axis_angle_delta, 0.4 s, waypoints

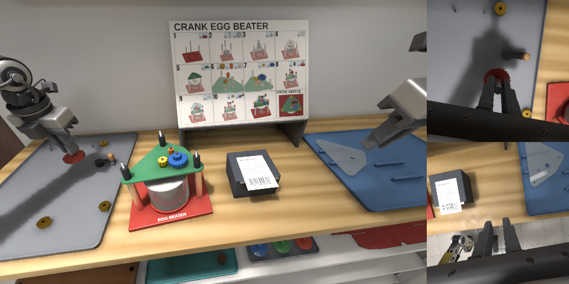R 376 -297 228, 33 6 -94, 18 -98 0, 18. L 513 377 115, 18 -1 -98, -7 -100 -1, 13. Base. Camera 127 -2 420, 80 -2 -60, -2 -100 0

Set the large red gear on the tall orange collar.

right position: 0.0 0.0 0.0
left position: -3.8 -14.5 6.5; rotation: -0.51 0.41 0.76 0.8; gripper: 0.0
base: 0.0 0.0 0.0
